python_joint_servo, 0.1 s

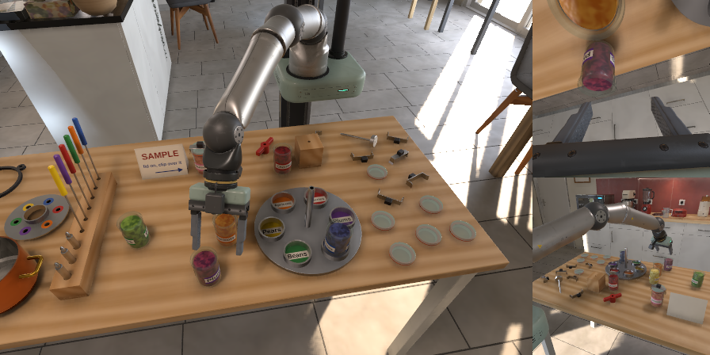R joints 26 66 -7 42 19 37 -21, 797 -377 125, 56 -17 -81, 30 95 1, 79. Torso joints 514. Base. Camera 1168 -326 667, -71 10 -70, 15 99 -2
arm.servo_j([0.450, 1.158, -0.116, 0.734, 0.336, 0.653, -0.359])
arm.gripper.move(0.079)
torso.move(0.514)
base.move(0.000, 0.000, 0.000)

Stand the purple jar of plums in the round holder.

arm.servo_j([0.484, 1.205, -0.105, 0.682, 0.346, 0.606, -0.370])
